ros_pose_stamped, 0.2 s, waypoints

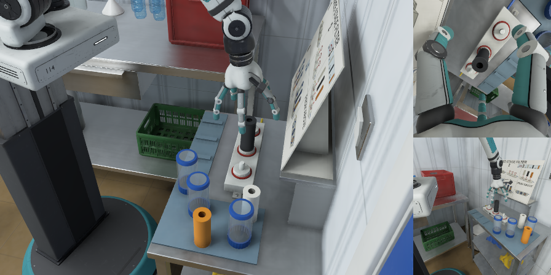R 594 221 194, 16 4 -99, -99 3 -16, 158, tips 0 -85 147, 83 -27 147, 51 71 147, -52 71 147, -83 -27 147. Base. Camera 920 -559 807, -39 66 -65, 86 50 -1
pose: {position: {x: 0.5938, y: 0.2209, z: 0.1941}, orientation: {x: -0.696, y: 0.714, z: -0.044, w: 0.071}}
gripper: {position: 0.1575}
thumb: {thumb_x: 0.0000, thumb_y: -0.0853, thumb_z: 0.1469}
index: {index_x: 0.0832, index_y: -0.0270, index_z: 0.1470}
middle: {middle_x: 0.0515, middle_y: 0.0706, middle_z: 0.1471}
ring: {ring_x: -0.0515, ring_y: 0.0709, ring_z: 0.1469}
little: {little_x: -0.0826, little_y: -0.0267, little_z: 0.1470}
base: {forward: 0.0000, left: 0.0000, turn_left: 0.000}

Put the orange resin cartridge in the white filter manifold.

pose: {position: {x: 0.5990, y: 0.1833, z: 0.1964}, orientation: {x: -0.645, y: 0.750, z: -0.064, w: 0.129}}
gripper: {position: 0.1399}
thumb: {thumb_x: 0.0000, thumb_y: -0.0753, thumb_z: 0.1469}
index: {index_x: 0.0736, index_y: -0.0239, index_z: 0.1469}
middle: {middle_x: 0.0454, middle_y: 0.0625, middle_z: 0.1471}
ring: {ring_x: -0.0454, ring_y: 0.0623, ring_z: 0.1469}
little: {little_x: -0.0725, little_y: -0.0236, little_z: 0.1469}
base: {forward: -0.0001, left: 0.0000, turn_left: 0.000}
